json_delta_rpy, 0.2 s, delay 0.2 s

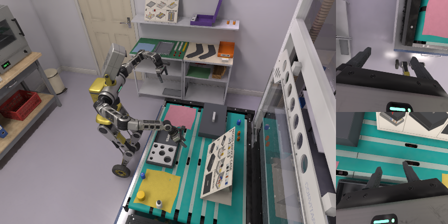R 697 -302 87, 60 0 -80, 26 -94 20, 58. L 404 320 181, 26 0 -97, -16 -99 -5, 110. Base. Camera 826 -1231 1370, -18 68 -71, 98 21 -4

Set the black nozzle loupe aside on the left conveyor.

{"right": {"position": {"x": -11.8, "y": 13.6, "z": 1.7}, "rotation": {"roll": -9.4, "pitch": 0.3, "yaw": 12.1}}}
